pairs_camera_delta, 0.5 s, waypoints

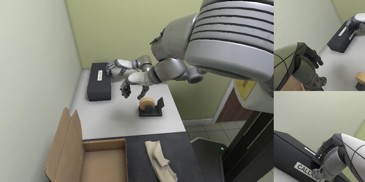R -165 -105 1029, -72 58 39, -69 -50 -53, 32, tips 14 23 134, 24 72 134, 6 70 134, -12 79 131. L -11 15 700, -18 71 68, 92 36 -14, 34, tips 15 -26 134, 25 -76 136, 6 -76 136, -11 -76 131. Base. Camera 1464, 1 -76 -65

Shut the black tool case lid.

R: position x=+67 y=-68 z=-49 rotation rx=+1.6 ry=+8.1 rz=-9.3 grip=+7 thumb thumb_x=+0 thumb_y=+0 thumb_z=+0 index index_x=+1 index_y=+5 index_z=+2 middle middle_x=+0 middle_y=+9 middle_z=+2 | L: position x=+2 y=-1 z=-1 rotation rx=+0.0 ry=-0.1 rz=+0.1 grip=+1 thumb thumb_x=+0 thumb_y=+1 thumb_z=+0 index index_x=+0 index_y=-1 index_z=+0 ring ring_x=+0 ring_y=+1 ring_z=+0 | base forward=+0 left=+0 turn_left=+0.0
